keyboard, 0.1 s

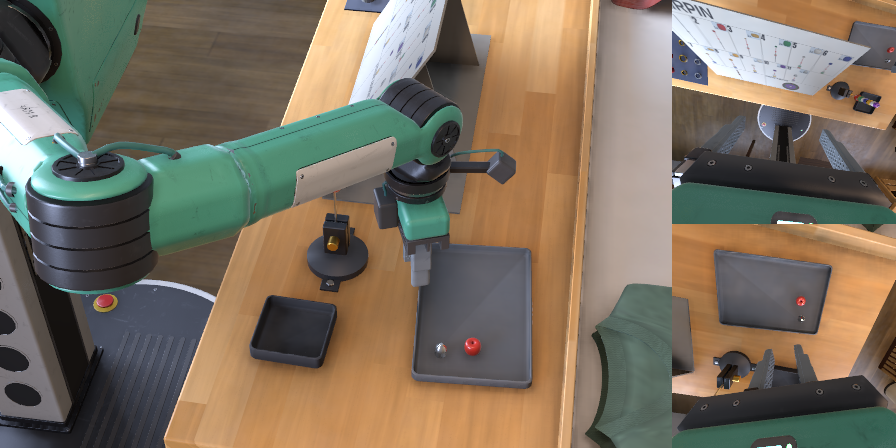R 61 929 889, 1 100 0, 18 0 -98, 30. L -29 682 1262, 0 100 0, -16 0 -99, 110. Camera 1901, -2 70 72, 100 3 0

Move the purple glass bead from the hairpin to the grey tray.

R> a9 r18 w11
